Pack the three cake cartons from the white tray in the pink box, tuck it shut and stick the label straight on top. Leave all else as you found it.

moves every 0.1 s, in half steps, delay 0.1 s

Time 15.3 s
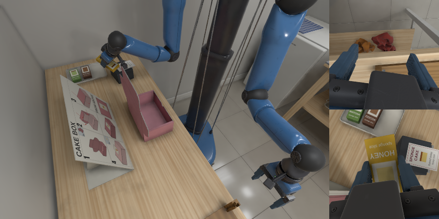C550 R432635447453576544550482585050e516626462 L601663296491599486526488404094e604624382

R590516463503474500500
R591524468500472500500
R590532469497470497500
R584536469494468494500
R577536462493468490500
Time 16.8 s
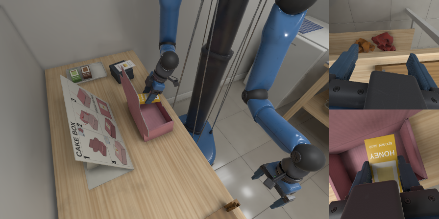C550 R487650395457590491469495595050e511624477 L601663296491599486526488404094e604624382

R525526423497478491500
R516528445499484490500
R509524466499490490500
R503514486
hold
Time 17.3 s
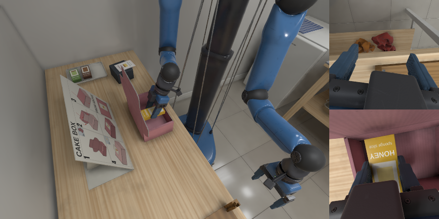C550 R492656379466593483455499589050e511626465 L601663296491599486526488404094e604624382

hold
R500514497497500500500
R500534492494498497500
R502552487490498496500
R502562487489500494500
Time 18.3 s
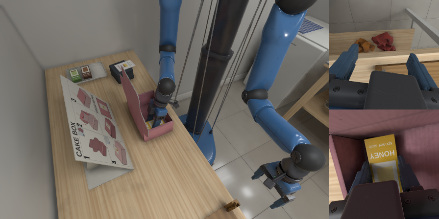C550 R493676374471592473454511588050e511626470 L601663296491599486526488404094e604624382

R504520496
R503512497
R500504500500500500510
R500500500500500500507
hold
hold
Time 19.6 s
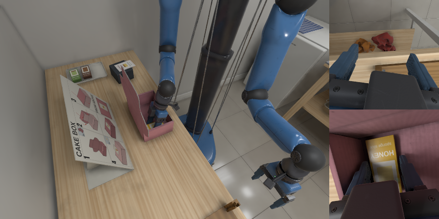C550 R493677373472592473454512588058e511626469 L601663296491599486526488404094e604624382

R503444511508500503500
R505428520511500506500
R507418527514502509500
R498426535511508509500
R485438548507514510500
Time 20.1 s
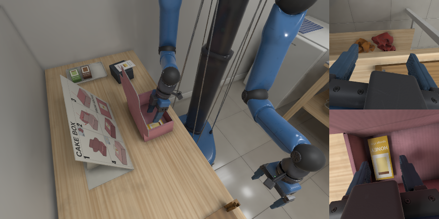C550 R494659378467592481455502589058e511626467 L601663296491599486526488404094e604624382

R468454567504524513500
R456466584503530514500
R448478592503530514500
R445486595503530514500
R445490595505530514500
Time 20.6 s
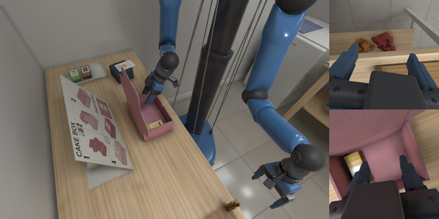C550 R484649399454588493477496597058e511624477 L601663296491599486526488404094e604624382

R445490595508530514500
R443488597510530516500
R445484595511530517500
R445478592511530517500
R443472585511532517500
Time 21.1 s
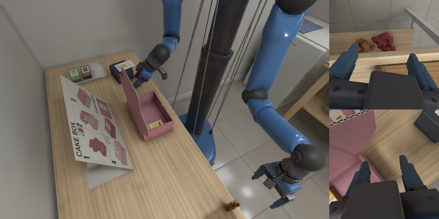C550 R469645425443581514506487599058e517620491 L601663296491599486526488404094e604624382

R437464570511534514500
R430460554510534510503
R420460538507534507500
R412462533504532507500
R405470528500530503500
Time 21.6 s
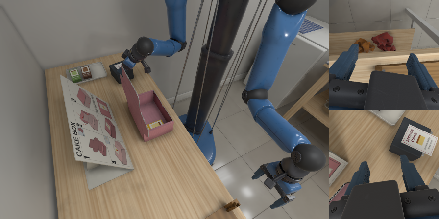C550 R450636440444574537537482591061e526622481 L602663296491599486526488404094e604624382

R401480529496530501500
R400494532492528500500
R405508534490526498500
R407520537487524498500
R410530537484524498500
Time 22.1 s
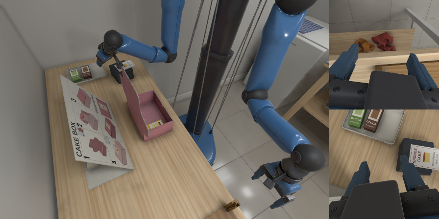C550 R424634449456577546560487579061e512626459 L601663296491599486526488404094e604624382

R413538540482524498500
R416544542480524497500
R419546545483526497500
R421548545483526497500
R424552545486526497500
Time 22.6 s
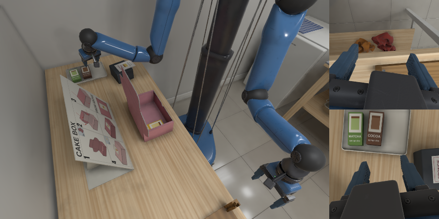C550 R401645460470586541577496564061e493624454 L601663296491599486526488404094e604624382

R427554545487526496500
R437556541487524496500
R448556536486520497500
R464546526489514497500
R478530518492510500500
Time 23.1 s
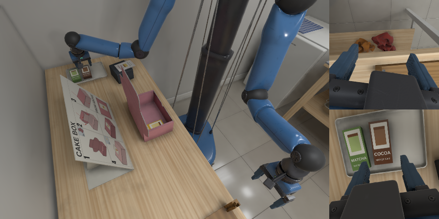C550 R385660471482592536589499546061e475619456 L601663296491599486526488404094e604624382

R490514507496506501500
R499504501
R500500500
hold
R499502501
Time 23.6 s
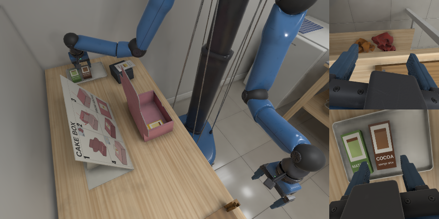C550 R383663472484593534590500543061e472617457 L601663296491599486526488404094e604624382

R494510511
R488522522
R484534532
R482540536
R487540529499498499500
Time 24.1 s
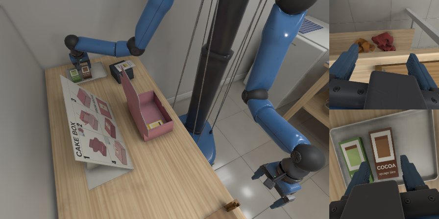C550 R380669478484593534590500543061e470616458 L601663296491599486526488404094e604624382

R493536518
R496532510
R498528507
R499524504
R499518501
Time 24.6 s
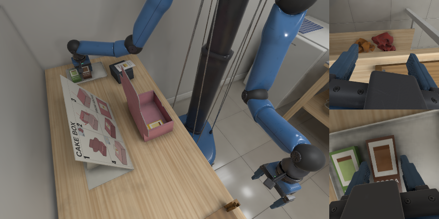C550 R378679482484593534590499544061e467615460 L601663296491599486526488404094e604624382

R500510500
hold
hold
R500500500499500501484
hold
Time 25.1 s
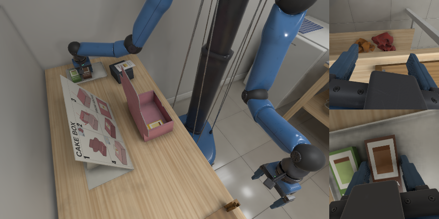C550 R378681482484593533590500544061e466614460 L601663296491599486526488404094e604624382

R501498501
hold
hold
hold
R500482500
R500464500503500500500
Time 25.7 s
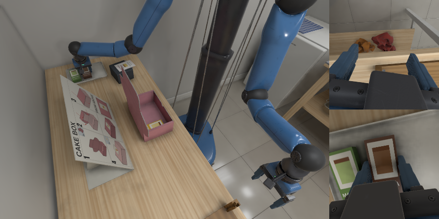C550 R378681482484593533590500544051e467615460 L601663296491599486526488404094e604624382

R504450496504498501500
R511442489504492501500
R529434475508484503500
R546432461511478503500
R557436450513474504500
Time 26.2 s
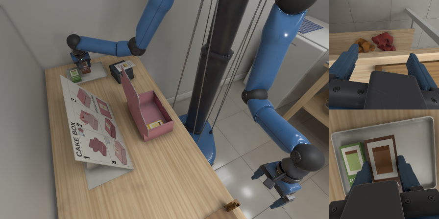C550 R381667479480591536587500550051e473618459 L601663296491599486526488404094e604624382

R562442443511474503500
R563444439510474502500
R563446439510472502500
R565448440510472502500
R567450440511474500500
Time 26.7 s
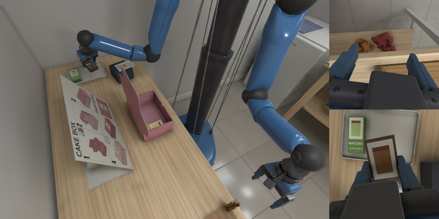C550 R398650464467586538572497570051e492624455 L601663296491599486526488404094e604624382

R573454443514476500500
R579458446514476500500
R584464452516476499500
R587470458517478500500
R593478463517478500500
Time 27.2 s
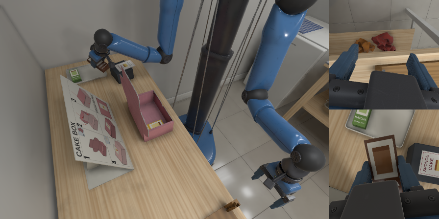C550 R418638449457581539553488584051e508626457 L601663296491599486526488404094e604624382

R597486468517476500500
R597498470514472500500
R597510473510470499500
R594526476506468497500
R591540476500466494500
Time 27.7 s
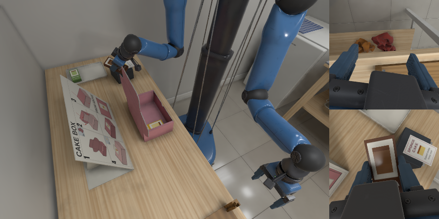C550 R445635440446575538532476592051e523624473 L601663296491599486526488404094e604624382

R582548473494466491500
R574550467492466489500
R566546456490468484500
R559538443489468483500
R551528429488468481500
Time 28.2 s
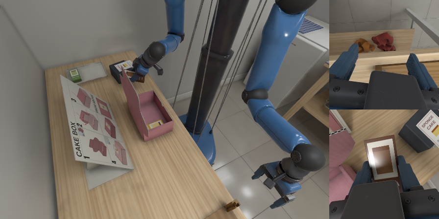C550 R466646432444581518500479598051e522618495 L601663296491599486526488404094e604624382

R547520419488470481500
R542516412488470481500
R538516410489468483500
R530520418489470483500
R521524430490474484500
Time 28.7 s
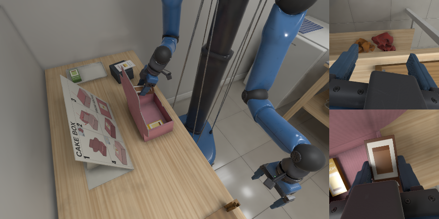C550 R479652410456589494470491595051e515620490 L601663296491599486526488404094e604624382

R514522451495480489500
R509518469497486491500
R503510486
R500502494499498499500
hold
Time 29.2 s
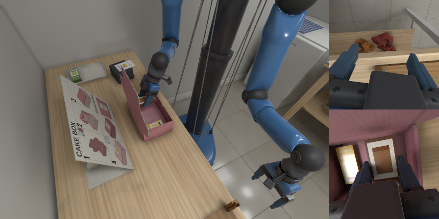C550 R482657399466593484454499589051e515622484 L601663296491599486526488404094e604624382

R500500500
R499502501
R496516504501500501500
R496532507506500503500
R493550510508500506500
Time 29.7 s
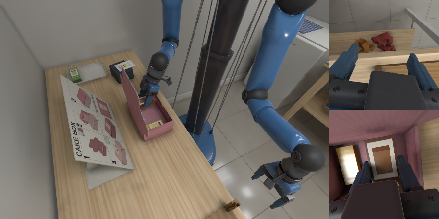C550 R482658399466593484454499589051e516622485 L601663296491599486526488404094e604624382

R489564511508500506500
R489564511510500504500
R491554511508500503500
R494540508506500503500
R496530507
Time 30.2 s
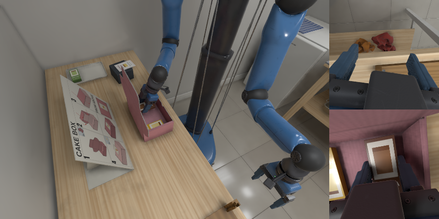C550 R479674401462592492454489588051e516622485 L601663296491599486526488404094e604624382

R497524506
R498520507
hold
R500502503500500500510
R500502500500500500507
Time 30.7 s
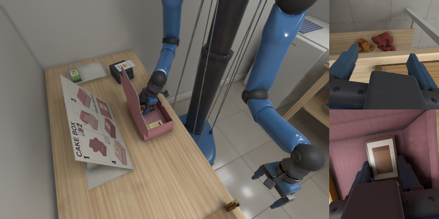C550 R478680403462592492455488588051e516622486 L601663296491599486526488404094e604624382

hold
hold
R500502500
R500502500501500501500
hold
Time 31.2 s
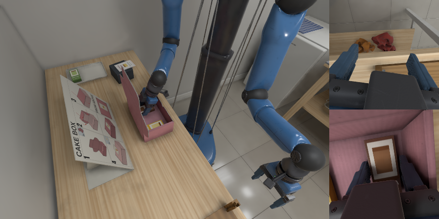C550 R478680403462592492455489588057e516622486 L601663296491599486526488404094e604624382

hold
R499488501
R500470500
R504454499497500500500
R510444496494500497500
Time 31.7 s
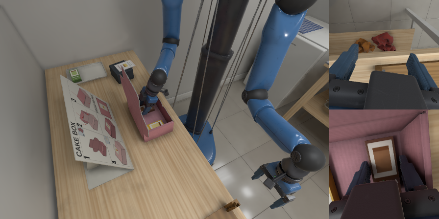C550 R478677403461592493455488588058e516622486 L601663296491599486526488404094e604624382

R518432493489500494500
R523422492486500494500
R516428502490504498500
R504440516497512503500
R489456538503518509500
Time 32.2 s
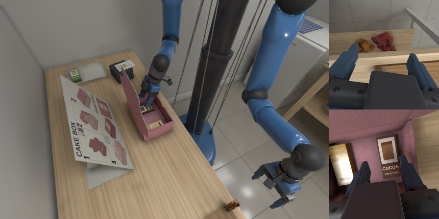C550 R482659402464592484455498589058e516621488 L601663296491599486526488404094e604624382

R475466558508524514500
R463476572511526517500
R456482578512528519500
R453486581514528520500
R451482578515526519500
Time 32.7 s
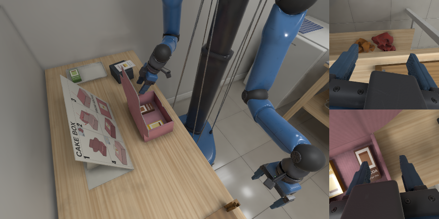C550 R475650418451587500477487596058e517619494 L601663296491599486526488404094e604624382

R447474571515526519500
R444466563515528519500
R438460551514530514500
R433454540513532510500
R425454531508534509500
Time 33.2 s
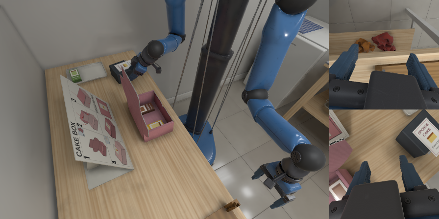C550 R460642436441577525505473596058e525619492 L601663296491599486526488404094e604624382

R416462526503534506500
R409474518494532503500
R402484514490528501503
R398492512486526503500
R398500512483524503500
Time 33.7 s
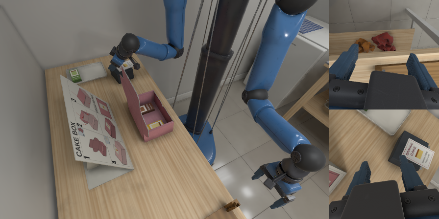C550 R437634442449576541534474590058e520625467 L601663296491599486526488404094e604624382

R399508514482522504500
R401514515483522505500
R402520517484522504500
R404526518486522503500
R408536523489524500500
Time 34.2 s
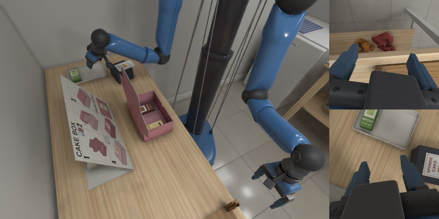C550 R411637447456581539554489583061e501625454 L601663296491599486526488404094e604624382

R411544523490524498500
R413548523492526500500
R418552524492526500500
R419552528490524498500
R420550533489524500500
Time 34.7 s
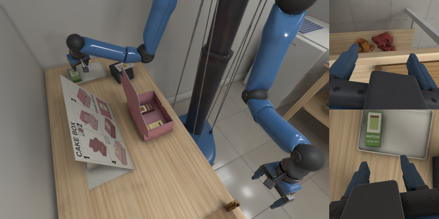C550 R387649453467585541573495568061e480620450 L601663296491599486526488404094e604624382

R430550534489524500500
R443548533489520500500
R461538523490514498500
R476526515494510500500
R489514508
